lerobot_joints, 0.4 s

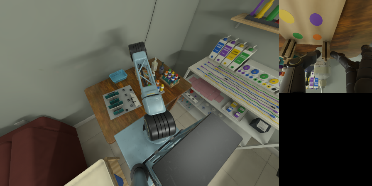R joints 20 71 -8 62 -42 50 24, 802 -509 74, -15 -61 -78, 96 -28 3, 29, tips 0 -27 176, 30 113 167, 0 25 178, -30 110 169. Torso joints 568. Camera 0 163 948, 47 -32 -82, -56 -83 0
{"j1.pos": 19.8, "j2.pos": 71.2, "j3.pos": -7.6, "j4.pos": 61.5, "j5.pos": -42.2, "j6.pos": 50.1, "j7.pos": 23.6, "grip.pos": 19, "thumb_x.pos": 0.0, "thumb_y.pos": -27.3, "thumb_z.pos": 175.6, "index_x.pos": 30.3, "index_y.pos": 112.6, "index_z.pos": 166.7, "middle_x.pos": 0.0, "middle_y.pos": 25.1, "middle_z.pos": 177.8, "ring_x.pos": -30.3, "ring_y.pos": 110.4, "ring_z.pos": 168.7, "t1.pos": 567.8}

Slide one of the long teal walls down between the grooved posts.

{"j1.pos": 19.6, "j2.pos": 67.0, "j3.pos": -6.8, "j4.pos": 65.0, "j5.pos": -42.9, "j6.pos": 51.0, "j7.pos": 23.6, "grip.pos": 17, "thumb_x.pos": 0.0, "thumb_y.pos": -24.4, "thumb_z.pos": 175.6, "index_x.pos": 30.3, "index_y.pos": 124.2, "index_z.pos": 157.3, "middle_x.pos": 0.0, "middle_y.pos": 22.1, "middle_z.pos": 177.8, "ring_x.pos": -30.3, "ring_y.pos": 124.9, "ring_z.pos": 156.5, "t1.pos": 568.2}
